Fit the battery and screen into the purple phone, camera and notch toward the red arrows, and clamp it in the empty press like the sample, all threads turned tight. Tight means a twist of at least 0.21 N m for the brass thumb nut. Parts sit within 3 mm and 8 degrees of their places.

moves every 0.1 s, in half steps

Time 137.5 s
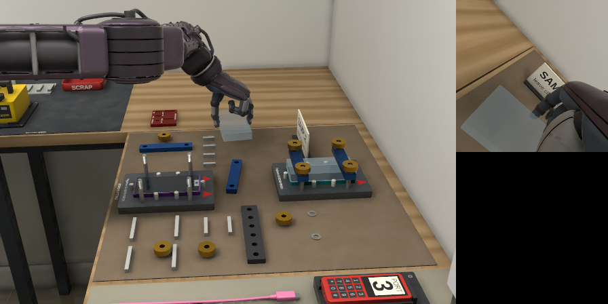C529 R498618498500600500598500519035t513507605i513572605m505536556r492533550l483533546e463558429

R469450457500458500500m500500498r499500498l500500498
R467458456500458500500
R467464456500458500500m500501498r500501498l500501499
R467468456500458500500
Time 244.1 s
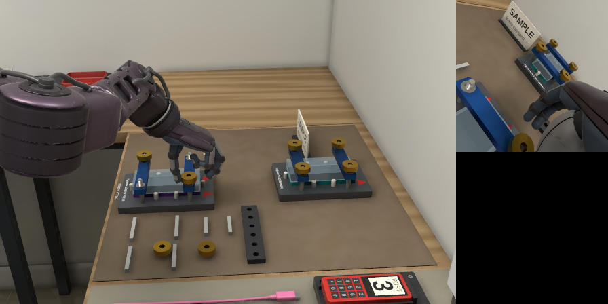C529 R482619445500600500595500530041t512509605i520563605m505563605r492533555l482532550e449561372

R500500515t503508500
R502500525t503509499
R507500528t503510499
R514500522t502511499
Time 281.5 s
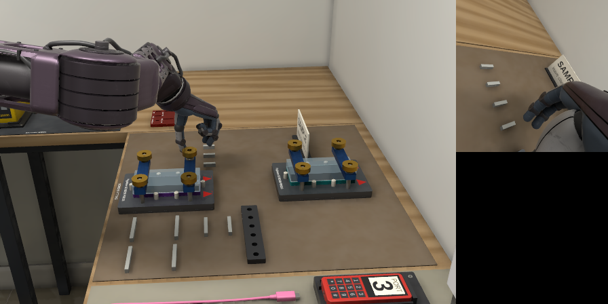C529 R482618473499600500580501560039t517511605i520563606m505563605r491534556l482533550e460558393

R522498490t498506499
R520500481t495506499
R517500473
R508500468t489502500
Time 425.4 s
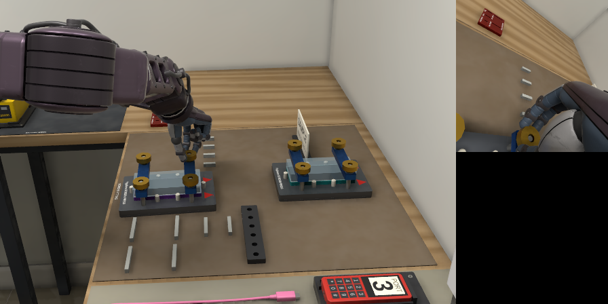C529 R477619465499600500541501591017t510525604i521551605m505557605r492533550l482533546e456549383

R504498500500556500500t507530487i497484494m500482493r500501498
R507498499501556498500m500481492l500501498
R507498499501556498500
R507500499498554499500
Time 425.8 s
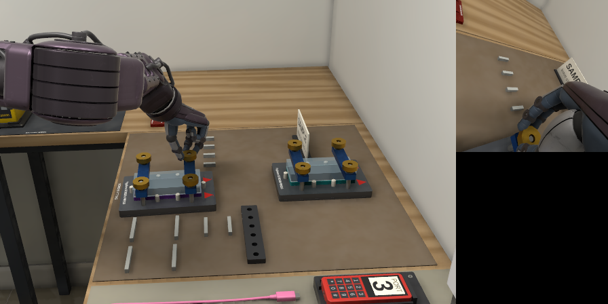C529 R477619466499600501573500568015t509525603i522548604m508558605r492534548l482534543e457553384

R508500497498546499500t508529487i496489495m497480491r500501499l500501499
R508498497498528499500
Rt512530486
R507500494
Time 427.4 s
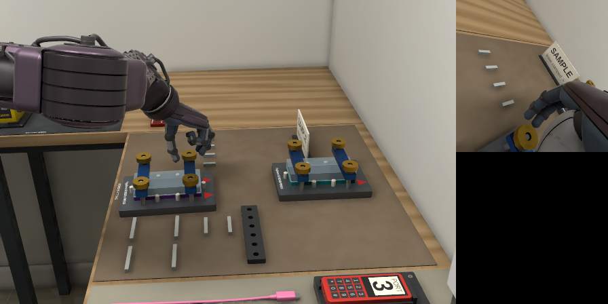C529 R478619465500600500584500555038t512514604i520565605m506565605r492534554l482533547e458555387

Rr500500502l501500503
Ri500499500
hold
R500490500l500500501
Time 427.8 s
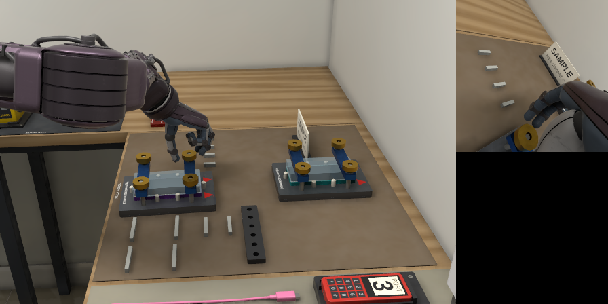C529 R478619465499600500584500555037t512514605i520564605m505564605r492534555l482533550e458555387

R499474497498498499500
R498456486498492499500
R495444463500480500500
R496442438500470500500e454470419
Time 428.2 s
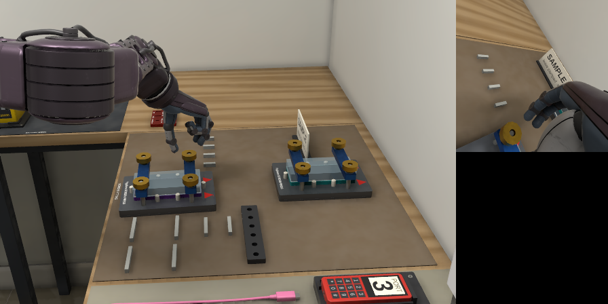C529 R478611460500600500579500562037t512514605i520564605m505564605r492534555l482533550e456551382

R497446421500462500500e439476403
R498452415500458500500
R499458413500458500500
R499462413500456500500
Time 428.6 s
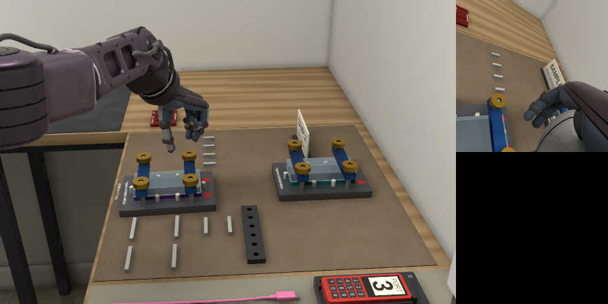C529 R477602444500600500560500580037t512514605i520564605m505564605r492534555l482533550e443549365

R498466415498456499500
R497472421500458500500
R496480432500464500500
R497490450500474500500
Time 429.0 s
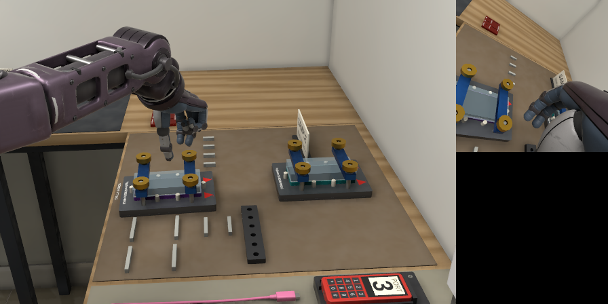C529 R477597429500600500538500593037t512514605i520564605m505564605r492534555l482533550e432552354

R498496475498486499500
hold
hold
hold
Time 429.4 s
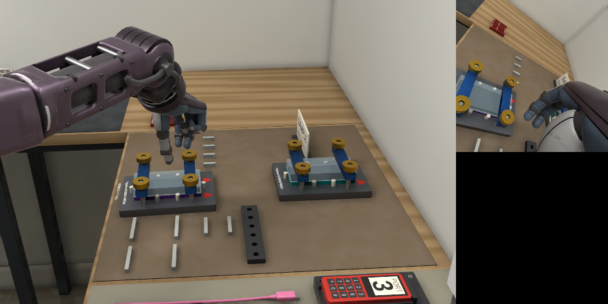C529 R477597427500600500534500594037t512514605i520564605m505564605r492534555l482533550e430552353

hold
hold
hold
hold
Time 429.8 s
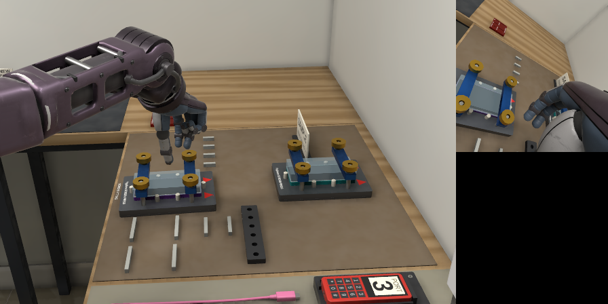C529 R477597427500600500534500594037t512514605i520564605m505564605r492534555l482533550e430552353

hold
hold
hold
hold
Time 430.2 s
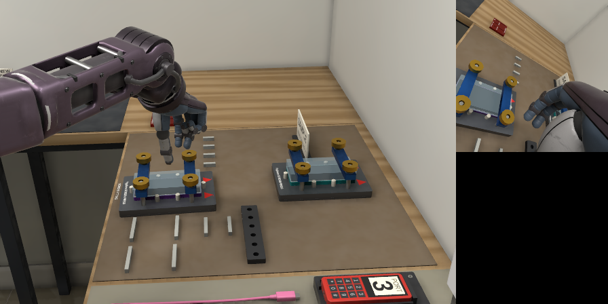C529 R477597427500600500534500594037t512514605i520564605m505564605r492534555l482533550e430552353

done
